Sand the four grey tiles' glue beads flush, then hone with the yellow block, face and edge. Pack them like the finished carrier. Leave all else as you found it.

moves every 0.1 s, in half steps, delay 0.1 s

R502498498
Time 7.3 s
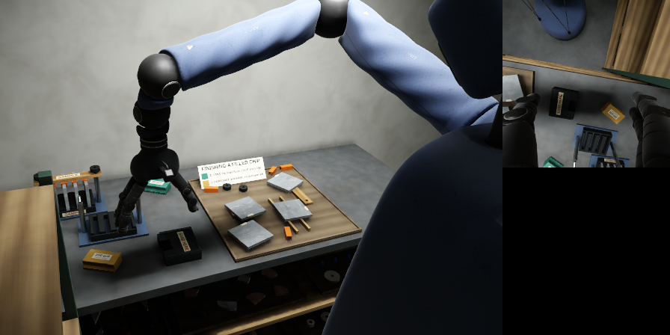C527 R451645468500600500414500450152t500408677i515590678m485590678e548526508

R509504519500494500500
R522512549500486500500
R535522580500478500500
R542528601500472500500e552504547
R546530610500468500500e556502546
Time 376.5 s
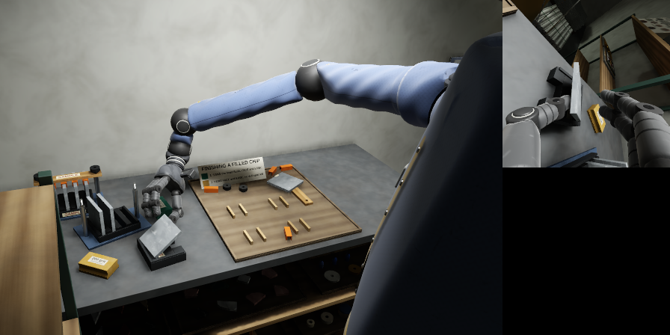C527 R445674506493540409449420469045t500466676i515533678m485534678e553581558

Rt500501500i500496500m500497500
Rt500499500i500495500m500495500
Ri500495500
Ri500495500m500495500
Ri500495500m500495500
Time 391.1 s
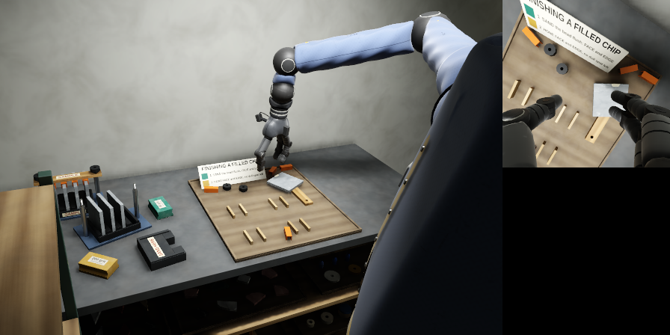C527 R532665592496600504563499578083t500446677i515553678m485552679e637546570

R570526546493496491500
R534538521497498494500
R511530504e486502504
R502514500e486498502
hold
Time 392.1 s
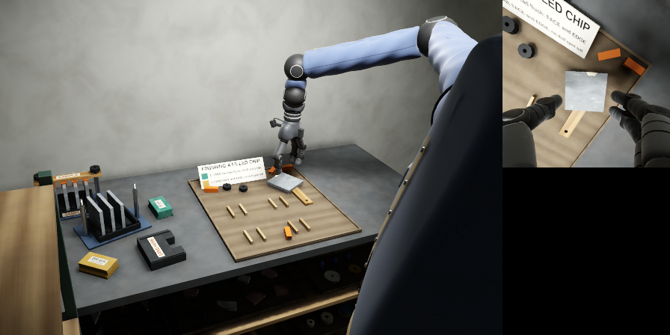C527 R542673599500600500561500579083t500446677i515553678m485552679e639547570

R501520494
R501544494500502498500
R501548494
R499540494
R501530496502500500500
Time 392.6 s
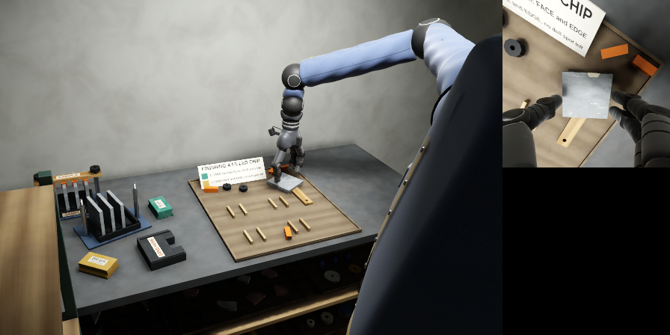C527 R542684598501600499562500579083t500446677i515553678m485552679e635550571

R504522497
R502510498
hold
hold
R502502498t500504500i500496500m500496500
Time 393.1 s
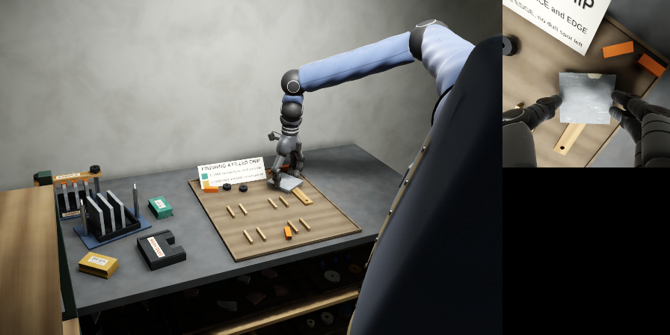C527 R542686598502600500562499579084t500446677i515553678m485553678e634551571

R502498498t500512500i500488500m500488500
hold
Rt500512500i500488500m500488500
Rt500503500i500497500m500497500
Rt500516497i500487498m500487498
Rt500527493i500478496m500478496
Rt500531491i500475495m500475495
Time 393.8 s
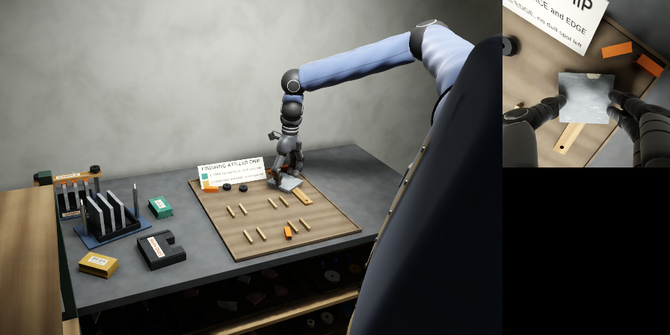C527 R542686598502600501562498579071t500454676i515548678m485548678e634551571

hold
Rt500530492
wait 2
R501486496
R501470496
R499456496
R499452492e500486498
R492454485500504500500
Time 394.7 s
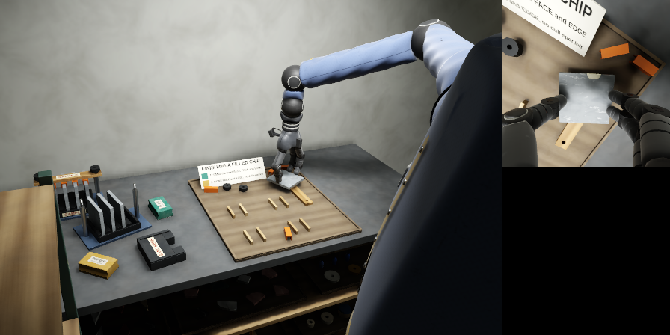C527 R542680598501600500562499579071t500454677i515548678m485548678e637549570

R482458476500514500500
R466472453500530500500
R448482429500546500500
R438488417500554500500
R436490413500556500500e443494509
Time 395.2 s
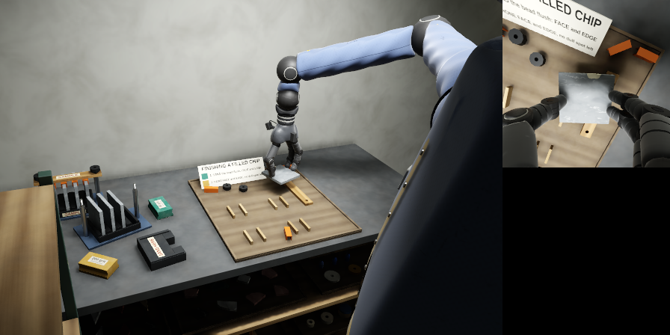C527 R533673586501600500581499559071t500454677i515548678m485548678e630547571

R436490413498556500500e438490508
R438490413498556500500
R438490413500556500500
R436490413500556502500
R436490413500558502500e429500501
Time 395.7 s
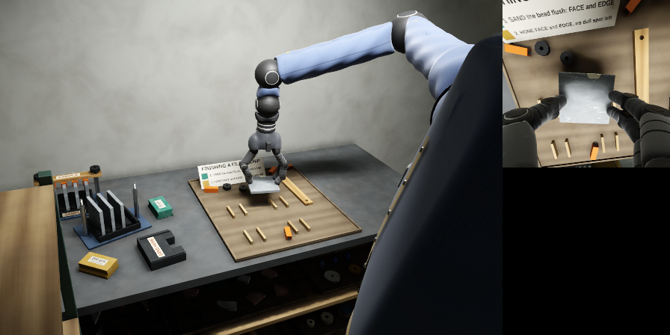C527 R516671563502600500599498510071t500454677i515548678m485548678e613546573

R437490411498558500500e425498500
R435490411498556500500e423504498
R436490413500556500500e418504495
R436492413500556502500e420504492
R436490413500556502500e422508490
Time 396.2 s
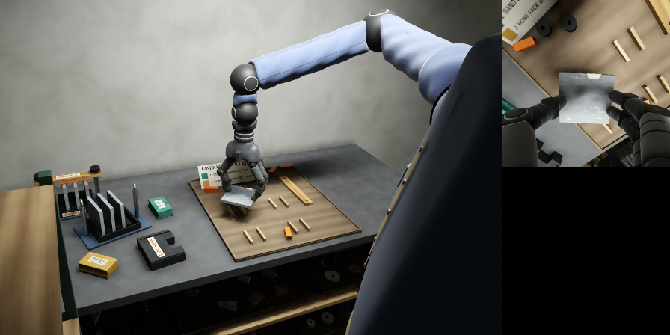C527 R496670537501600500588499453071t500454677i515548678m485548678e590545571

R438490413498556502500e421510486
R440490414498556500500e414508481
R446490425500548500500e422506482
R456492438500538500500e443508487
R473494460498526502500e470510490
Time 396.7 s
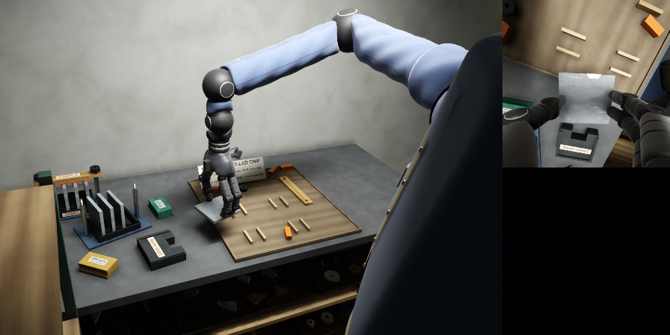C527 R481669517501600500557500418071t500454677i515548678m485548678e568546567

R489494479500512502500e490506498
R497492492500504500500e494502499
R499494496e496500499
hold
hold
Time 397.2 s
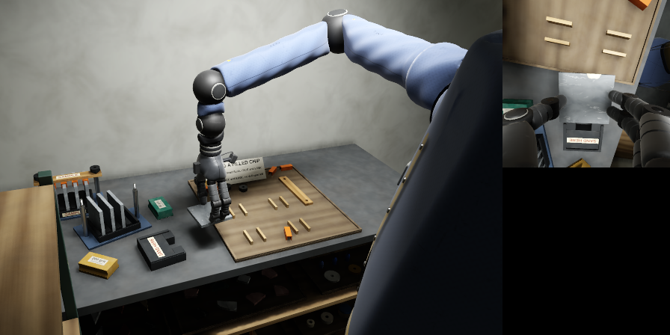C527 R479669514501600500552500415071t500454677i515548678m485548678e566547566

hold
hold
hold
hold
R475502482
R448508466
